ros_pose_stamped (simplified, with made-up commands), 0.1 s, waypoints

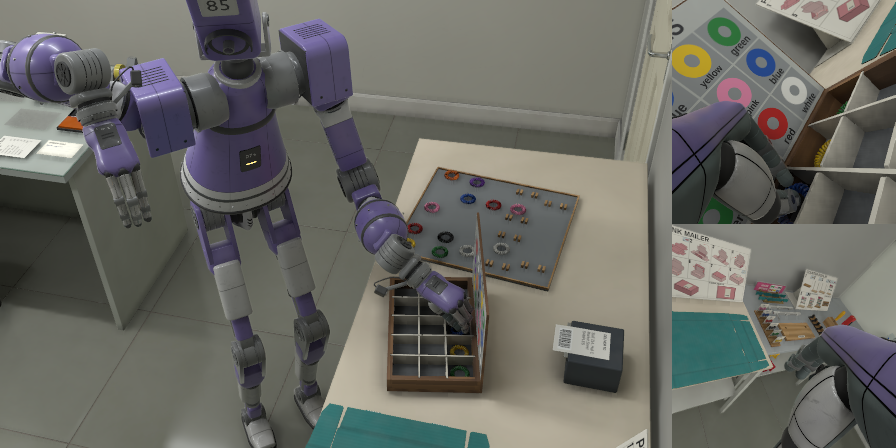R 431 -321 571, 0 0 -100, 100 0 0, 96, tips 15 -12 123, 21 106 124, 4 106 125, -13 107 122. L 542 282 44, 30 36 -88, -88 -25 -40, 0, tips 15 -37 124, 16 -57 125, 6 -44 69, -10 -41 61. Base. Camera 1574 -434 1397, -71 30 -64, 43 90 -6
right_pose: {position: {x: 0.4307, y: -0.3211, z: 0.5715}, orientation: {x: -0.707, y: -0.707, z: -0.001, w: 0.001}}
right_gripper: {position: 0.0960}
right_thumb: {thumb_x: 0.0149, thumb_y: -0.0120, thumb_z: 0.1231}
right_index: {index_x: 0.0211, index_y: 0.1056, index_z: 0.1242}
right_middle: {middle_x: 0.0039, middle_y: 0.1063, middle_z: 0.1253}
right_ring: {ring_x: -0.0125, ring_y: 0.1067, ring_z: 0.1216}
left_pose: {position: {x: 0.5422, y: 0.2818, z: 0.0440}, orientation: {x: -0.789, y: 0.565, z: -0.018, w: 0.241}}
left_gripper: {position: 0.0000}
left_thumb: {thumb_x: 0.0148, thumb_y: -0.0369, thumb_z: 0.1236}
left_index: {index_x: 0.0161, index_y: -0.0568, index_z: 0.1245}
left_middle: {middle_x: 0.0062, middle_y: -0.0443, middle_z: 0.0687}
left_ring: {ring_x: -0.0100, ring_y: -0.0413, ring_z: 0.0609}
base: {forward: 0.0000, left: 0.0000, turn_left: 0.000}

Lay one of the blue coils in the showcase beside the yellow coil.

right_pose: {position: {x: 0.4297, y: -0.3210, z: 0.5715}, orientation: {x: -0.707, y: -0.707, z: 0.000, w: 0.000}}
left_pose: {position: {x: 0.5422, y: 0.2818, z: 0.0380}, orientation: {x: -0.789, y: 0.565, z: -0.018, w: 0.242}}
left_thumb: {thumb_x: 0.0149, thumb_y: -0.0388, thumb_z: 0.1231}
left_index: {index_x: 0.0160, index_y: -0.0554, index_z: 0.1241}
left_middle: {middle_x: 0.0061, middle_y: -0.0441, middle_z: 0.0693}
left_ring: {ring_x: -0.0100, ring_y: -0.0413, ring_z: 0.0614}
base: {forward: -0.0001, left: -0.0004, turn_left: -0.001}
